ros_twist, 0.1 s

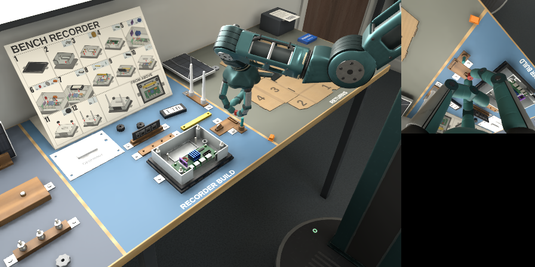R 201 -431 887, 0 -2 -100, 99 13 0, 21, tips 0 28 108, 13 7 153, -13 7 153. Base. Camera 846 68 1486, -54 -54 -65, -71 70 1

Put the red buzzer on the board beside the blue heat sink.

twist: {linear: {x: 0.000, y: 0.000, z: 0.000}, angular: {x: 0.00, y: 0.00, z: 0.00}}
gripper: {position: 0.018}
thumb: {thumb_x: 0.000, thumb_y: 0.000, thumb_z: 0.000}
index: {index_x: 0.000, index_y: 0.000, index_z: 0.000}
middle: {middle_x: 0.000, middle_y: 0.000, middle_z: 0.000}
cmd_vel: {linear: {x: 0.000, y: 0.000}, angular: {z: 0.00}}
